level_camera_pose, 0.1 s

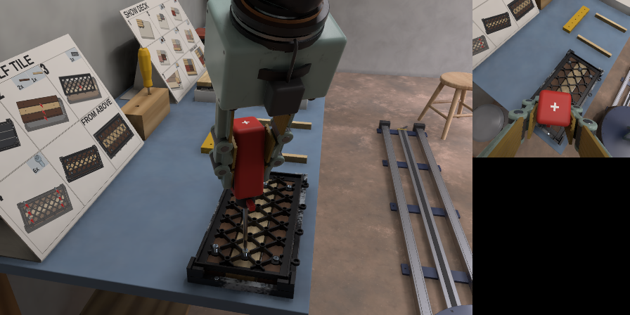R 10 301 502, -11 91 39, 96 -1 29, 41. Camera 452, 0 50 87, 100 1 0
R503575375489591539596499529041

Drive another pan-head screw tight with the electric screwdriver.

R503577375489592539596500529032
